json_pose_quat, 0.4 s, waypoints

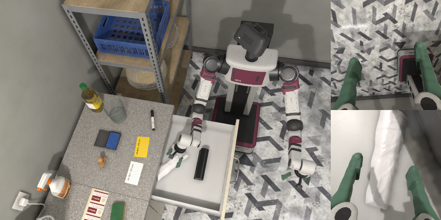R 595 -346 58, 35 -31 -88, -66 -75 0, 84. L 560 344 73, 3 -3 -100, 19 -98 4, 100. Camera 1061 -80 1742, -41 -21 -89, -24 96 -11
{"right": {"position": [0.595, -0.346, 0.058], "rotation": [0.086, 0.908, -0.343, 0.226], "gripper": 0.084}, "left": {"position": [0.560, 0.344, 0.073], "rotation": [0.018, 0.995, 0.098, 0.011], "gripper": 0.100}}

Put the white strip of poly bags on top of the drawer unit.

{"right": {"position": [0.610, -0.360, 0.018], "rotation": [0.086, 0.907, -0.343, 0.228]}, "left": {"rotation": [0.018, 0.995, 0.097, 0.011]}}
